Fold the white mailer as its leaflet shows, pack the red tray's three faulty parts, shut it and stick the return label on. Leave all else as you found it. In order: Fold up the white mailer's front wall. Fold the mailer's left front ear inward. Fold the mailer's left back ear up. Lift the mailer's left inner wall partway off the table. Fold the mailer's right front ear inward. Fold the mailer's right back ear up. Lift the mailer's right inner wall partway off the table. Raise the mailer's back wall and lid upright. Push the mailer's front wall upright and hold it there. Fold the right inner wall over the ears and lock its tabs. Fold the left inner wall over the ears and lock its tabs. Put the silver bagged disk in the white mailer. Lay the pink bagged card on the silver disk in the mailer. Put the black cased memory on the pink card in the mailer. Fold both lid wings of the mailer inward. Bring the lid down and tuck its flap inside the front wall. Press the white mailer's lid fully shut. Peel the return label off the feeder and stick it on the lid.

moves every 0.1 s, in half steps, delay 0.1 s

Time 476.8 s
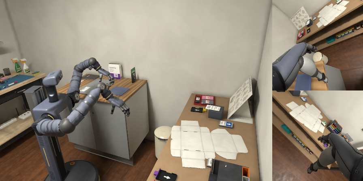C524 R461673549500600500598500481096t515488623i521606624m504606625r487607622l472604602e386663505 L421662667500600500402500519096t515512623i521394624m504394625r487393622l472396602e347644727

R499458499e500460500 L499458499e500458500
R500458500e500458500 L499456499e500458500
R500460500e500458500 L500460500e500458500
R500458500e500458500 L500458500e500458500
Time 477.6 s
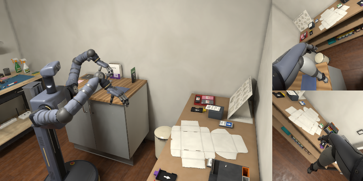C524 R461655549500600500598500481096t515488623i521606624m504606625r487607622l472604602e386645505 L421645667500600500402500519096t515512623i521394624m504394625r487393622l472396602e347626727

R499456501e500458500 L500458500e500458500
R499460501e500460500 L499458499e500458500
R500460500e499460499 L499460499e500460500
R500462497e499462499 L500462500e500462500
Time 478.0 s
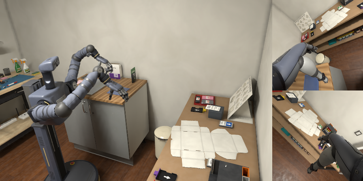C524 R461645550500600500598500481096t515488623i521606624m504606625r487607622l472604602e386636505 L421635667500600500402500519096t515512623i521394624m504394625r487393622l472396602e347617727

R499462499e500462500 L500462500e500462500
R500462500e500462500 L500462500e500462500
R500460500e500460500 L500460500e500460500
R500460500e500460500 L500460500e501460501
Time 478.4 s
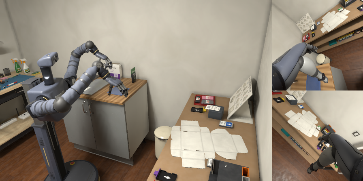C524 R461637549500600500598500481096t515488623i521606624m504606625r487607622l472604602e386628505 L421626667500600500402500519096t515512623i521394624m504394625r487393622l472396602e347608727

R500460500e500460500 L500460500e501460501
R500460500e500460500 L500460500e500460500
R500460500e500460500 L500460500e500460500
R500458500e500460500 L499458499e500460500
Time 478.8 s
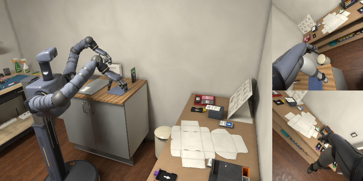C524 R461629549500600500598500481096t515488623i521606624m504606625r487607622l472604602e386619505 L421619667500600500402500519096t515512623i521394624m504394625r487393622l472396602e347599727

R500458500e500460500 L499458499e500460500
R499460499e500460500 L500460500e500460500
R499462499e499462499 L500462500e499462501
R500464500e500462500 L500464500e499462501
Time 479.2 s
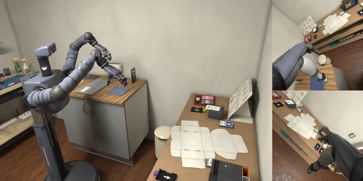C524 R461620549500600500598500481096t515488623i521606624m504606625r487607622l472604602e386610505 L421610667500600500402500519096t515512623i521394624m504394625r487393622l472396602e347591727

R500462500e500462500 L500462500e499462501
R499462501e500462500 L500462500e499462501
R499468501e500464497 L499466501e500464503
R500476500e499470496 L499474501e501470504
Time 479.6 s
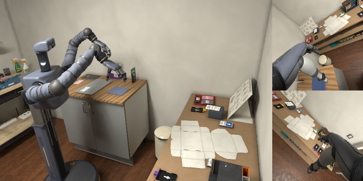C524 R461611549500600500598500481096t515488623i521606624m504606625r487607622l472604602e386602504 L422600667500600500402500519096t515512623i521394624m504394625r487393622l472396602e347582727

R500482500e500480497 L500484500e501480504
R500490500e500490500 L501492499
L500496500
hold
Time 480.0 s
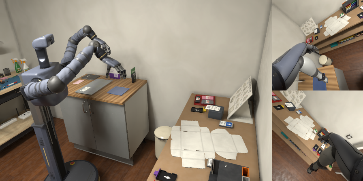C524 R461607550500600500598500481096t515488623i521606624m504606625r487607622l472604602e386597504 L421597667500600500402500519096t515512623i521394624m504394625r487393622l472396602e347578728

hold
hold
B501500501
B505500503
B512500505
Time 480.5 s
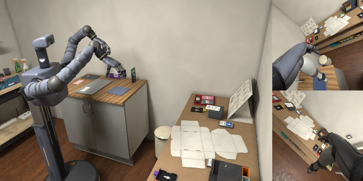C524 R461607549500600500598500481096t515488623i521606624m504606625r487607622l472604602e386597504 L421597667500600500402500519096t515512623i521394624m504394625r487393622l472396602e347578728

B520500509
B526500512
L510502499 B532500515
B538501518
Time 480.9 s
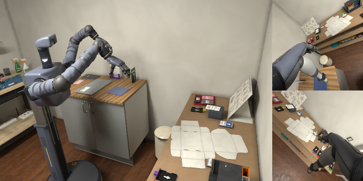C524 R470606552500600500599500484096t515488623i521606624m504606625r487607622l472604602e396597504 L427596668500600500401500516096t515512623i521394624m504394625r487393622l472396602e352578727

B544501522
B549501522
B554501523
R506502500 B558501527
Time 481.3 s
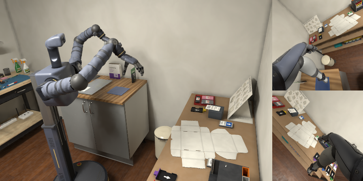C524 R491606558500600500599500490096t515488623i521606624m504606625r487607622l472604602e421597507 L441596672500600500401500510096t515512623i521394624m504394625r487393622l472396602e363578726

B562502529
L501500501 B566502530
B568502531
B570502531
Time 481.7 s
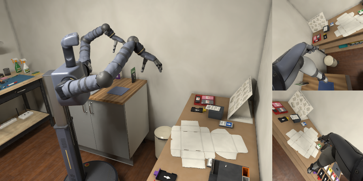C524 R518607568500600500600500497096t515488623i521606624m504606625r487607622l472604602e456597512 L459596678500600500400500503096t515512623i521394624m504394625r487393622l472396602e379578726

B572502533
B573502533
B572503533
B571502533
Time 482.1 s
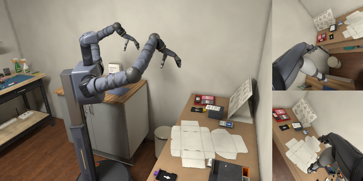C524 R556607586500600500600500508096t515488623i521606624m504606625r487607622l472604602e495597523 L485596689500600500400500492096t515512623i521394624m504394625r487393622l472396602e397578727

L497500503 B571502531
B569502531
B566502531
B563502528
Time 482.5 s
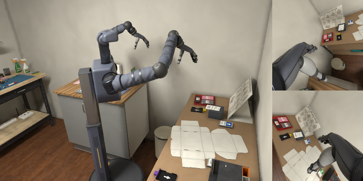C524 R587607606500600500598500518096t515488623i521606624m504606625r487607622l472604602e533597537 L507596701500600500402500482096t515512623i521394624m504394625r487393622l472396602e416578731

B560502527
B556502525
B551502522
B546501519
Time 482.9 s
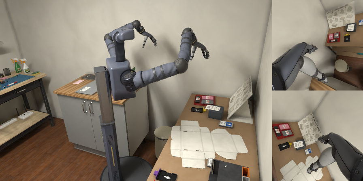C524 R613607626500600500596500527096t515488623i521606624m504606625r487607622l472604602e565597552 L525597714500600500404500473096t515512623i521394624m504394625r487393622l472396602e431578735

B540501517
R496498496 L497498497 B534501515
B528501513
B522501508
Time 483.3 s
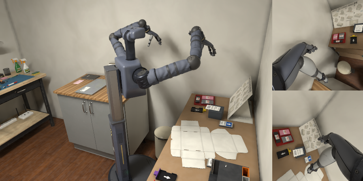C524 R629607640500600500595500532096t515488623i521606624m504606625r487607622l472604602e585597563 L536597723500600500405500468096t515512623i521394624m504394625r487393622l472396602e441578739

B515501506
B508500503
B502500500
B500500492
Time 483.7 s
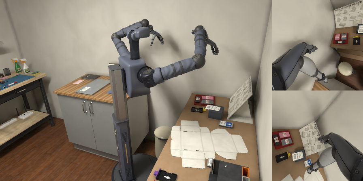C524 R635607645500600500594500534096t515488623i521606624m504606625r487607622l472604602e593597568 L541597727500600500406500466096t515512623i521394624m504394625r487393622l472396602e446578740

B500500482
B500500469
R506502497 L506502497 B500500458
L507500496 B500500448
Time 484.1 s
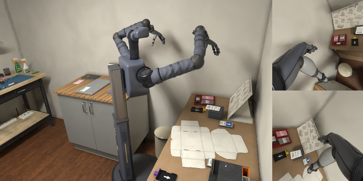C524 R635606637500600500596500529096t515488623i521606624m504606625r487607622l472604602e590597562 L545596723500600500404500471096t515512623i521394624m504394625r487393622l472396602e452578742

R501500493 B500500440
L499498496 B500500434
B500500429
B500500425
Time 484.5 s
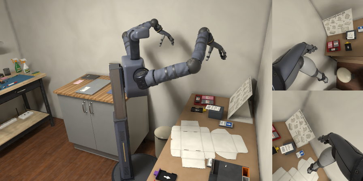C524 R636607608500600500599500511096t515488623i521606624m504606625r487607622l472604602e578597543 L564596709500600500401500489096t515512623i521394624m504394625r487393622l472396602e474577745

B500500422
L501500499 B500500422
B500500423
B500501426
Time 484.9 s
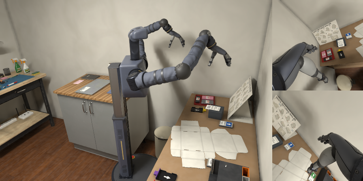C524 R631607577500600500600500491096t515488623i521606624m504606625r487607622l472604602e557597522 L580597690500600500400500509096t515512623i521394624m504394625r487393622l472396602e503577742

B501501431
B501501438
L500500503 B500501446
B500501455
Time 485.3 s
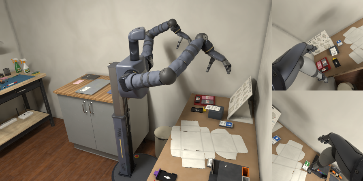C524 R616607541500600500595500467096t515488623i521606624m504606625r487607622l472604602e535597507 L594596664500600500405500532096t515512623i521394624m504394625r487393622l472396602e529577734

B500501466
R500498503 L499500504 B500501476
L499500504 B500501487
R503500506 L499500504
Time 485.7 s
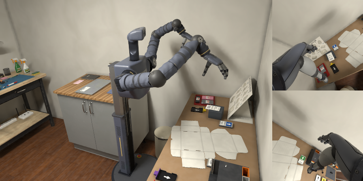C524 R606607527500600500590500457096t515488623i521606624m504606625r487607622l472604602e522597502 L598596651500600500410500543096t515512623i521394624m504394625r487393622l472396602e541577728

hold
R500500503
hold
hold
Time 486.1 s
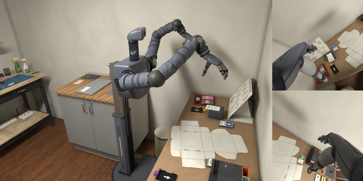C524 R606607527500600500590500456096t515488623i521606624m504606625r487607622l472604602e522597502 L598597651500600500410500543096t515512623i521394624m504394625r487393622l472396602e542577728

R499500499 B500500500
Lt517491502i501493497m500497500
Lt548461497i502480490m500484497r499493498l499498499
Lt559431479i504471482m500471491r498479491l496494496
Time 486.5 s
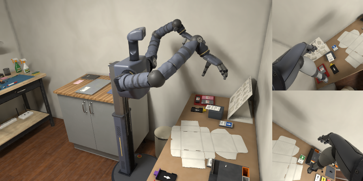C524 R606607526500600500590500457096t515488623i521606624m504606625r487607622l472604602e522597502 L598596650500600500410500543096t519511624i521393624m504393625r487393622l472396602e542577728

Lt538412459i505469476m500462482r497474486l492488490
Lt499421455m500470481r496473481l491486487
Lt482450470l492487486
Lt484478486i501497496m501496495r498494495l496493493
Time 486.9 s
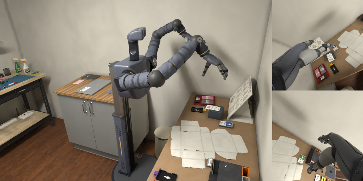C524 R606607526500600500590500457096t515488623i521606624m504606625r487607622l472604602e522597502 L598596650500600500410500543049t577421589i526361602m504353609r484366608l465386596e542577728

Lt490494498i501500500m500506505r500502502l498497496
Lt494505509i502509509m500554523r501525516l499506505
Lt489513515i502517514m501599501r505578512l505544516
Lt481519516i502520515m501597459r507599472l514576495
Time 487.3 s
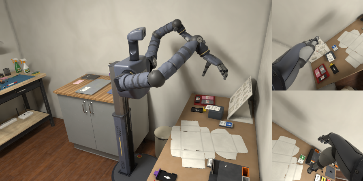C524 R606607527500600500590500457096t515488623i521606624m504606625r487607622l472604602e522597502 L598596650500600500410500543022t558400578i527362603m504363616r483366607l461383592e542577728

Lt478516510i501516510m500557442r506572440l516571459
Lt484510505i500511506m500515461l519534450
Lt492505501i500507503l506504470
Lt499503500i500506502m500500493l499500491
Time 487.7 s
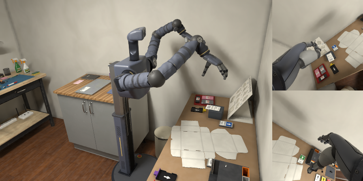C524 R606607526500600500590500457096t515488623i521606624m504606625r487607622l472604602e522597502 L598596650500600500410500543000t535419595i529384619m505461571r490463564l479463566e542577728

Lt500502500m500499495l500500498
Rt500497499i500504498m500502499 Lt500501500r500499499l500500498
Rt500489495i500512494m500508496r500505498l500502499 Lt500501500i500501500
Rt500482489i500521487m500512492r500511494l499507495 Ll500500498
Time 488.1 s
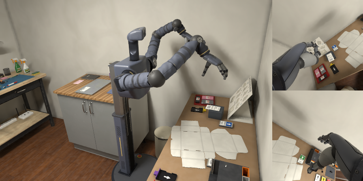C524 R606607526500600500590500457096t515488623i521606624m504606625r487607622l472604602e522597502 L598596650500600500410500543000t533422595i529390621m505460565r491463559l478463557e542577728

Rt499481486i500521485m500519486r500520487l498515488 Ll500500499
Rt500486488i500515488m500513489r500515488l498516485
Ri500508492m500510492
Rt500497497i500503496m500506496r500507494
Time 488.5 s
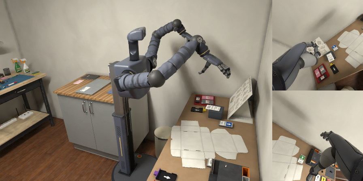C524 R606607526500600500590500457096t514467609i521626612m504625612r487624611l470617592e522597502 L598596650500600500410500543000t533422595i529390621m505460564r491462559l478463555e542577728

Rt500499499i500501498r500505496
Rl499503496
R500504500499498501500
R501518501499492504500
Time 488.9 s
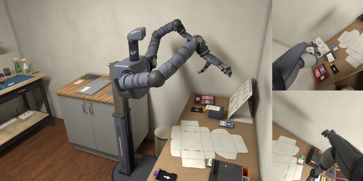C524 R606607526500600500590500457096t515464607i521629607m504630609r487631605l470620589e522597502 L598596650500600500410500543000t533422595i529390621m505460564r491462559l478463555e542577728

R503536503500484508500l499503496
R504556501499474513500
R504572501499466516500e507550490
R501588504500460517500l499503496e510566490
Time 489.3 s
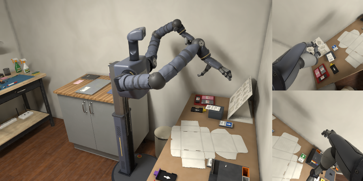C524 R606612527495600499593504465096t515464607i521629607m504631609r487631604l470621588e522601501 L598596651500600500410500543000t533422595i529390621m505460564r491462559l478463555e542577728

R500602506500452517500e506574489
R496614507501446518500e506576492
R490622510503440517500l499503496e500586492
R484628513504438513500e493592493
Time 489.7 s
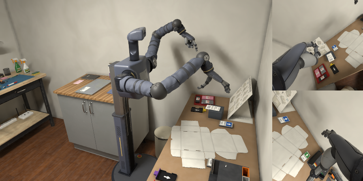C524 R606633528484599495599516497096t515464607i521629607m504631609r487631604l470621588e524616499 L598596650500600500410500543000t533422595i529390621m505460564r491462559l478463555e542577728

R480630514507436510500e489596497
R476630516510436504500l499503496e482596499
R472630517511438500500e476594501
R467624518511440497500e470590504
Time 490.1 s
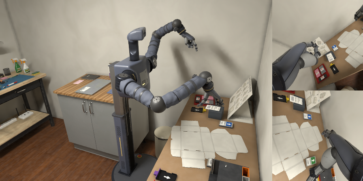C524 R602664531479597490584524548096t515464607i521629607m504631609r487631604l470622587e522637498 L598596650500600500410500543000t533422595i529390621m505460564r491462559l478463555e542578728

R465616521513444493500e466584506
R462608521514450492500e463578509
R463598520513456490500e462570510
R466586520511462489500e463560511
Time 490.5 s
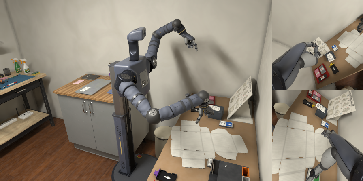C524 R594690536487599492558515580096t515464607i521629607m504631609r487631604l470623586e515655500 L598596650500600500410500543000t533422595i529390621m505460564r491462559l478463555e542577728

R467572518511468489500e465550510
R473558516510476490500e469540509
R479546510508482492500e476530507
R484532507504488493500e483522506
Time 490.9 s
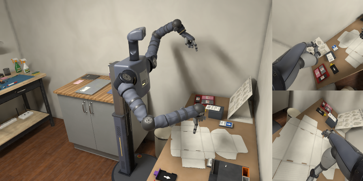C524 R588706540497600498537503593096t515464607i521629607m504631609r487631604l470623586e507666502 L598596650500600500410500543000t533422595i529390621m505460564r491462559l478463555e542577728

R490516504501494496500
hold
hold
hold
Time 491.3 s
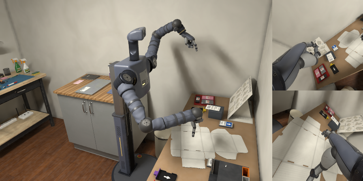C524 R586711541500600500532500595096t515464607i521629607m504631609r487631604l470623586e505670503 L598596650500600500410500543000t533422595i529390621m505460564r491462559l478463555e542577728

L501502501
L508510506500498500500
L518526516501496501500
L531544525501494504500
R501500501 L541564533501494504500
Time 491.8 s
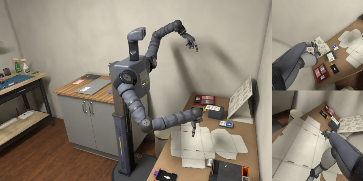C524 R586711541500600500532500595096t515464607i521629607m504631609r487631604l470623586e505669503 L599598651500600500409500542000t533422595i529390621m505460564r491462559l478463555e542579729

L547584538503494506500e520548520
L547602538506494506500e521556521
L544620533506496506500e528568520
L535636524507500507500e531578517
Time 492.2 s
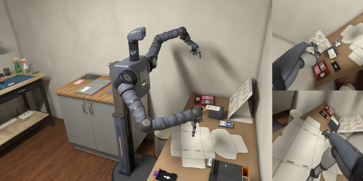C524 R586711541500600500532500595096t515464607i521629607m504631609r487631604l470623586e505669503 L609617660495600503408494538000t533422595i529390621m505460564r491462559l478463555e547590733

L524648513508504508500e533584513
L511656500508510508500e533588507
L497656483507514510500e534594503
L480652466506518508500e535592496
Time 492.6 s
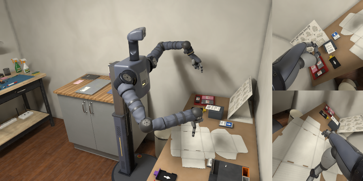C524 R586711541500600500532500595096t515464607i521629607m504631609r487631604l470623586e505670503 L615649663489599508409486540000t533422595i529390621m505460564r491462558l478463555e554608736

L466644452506522506500e533590490
L455630443504526504500e530586482
L448614436500528503500e525578477
L443596435499528501500e523572475
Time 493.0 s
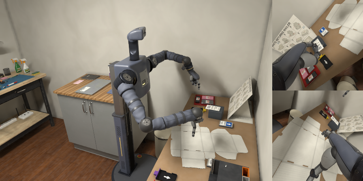C524 R586711541500600500532500595096t515464607i521629607m504631609r487631604l470623586e505669503 L608680654485598514418479554000t533422595i529390621m505460564r491462559l478463555e561628734

L441578438497526503500e518562476
L443560443496524501500e514550477
L452544452496520499500e511540480
L462530462496516499500e508530483
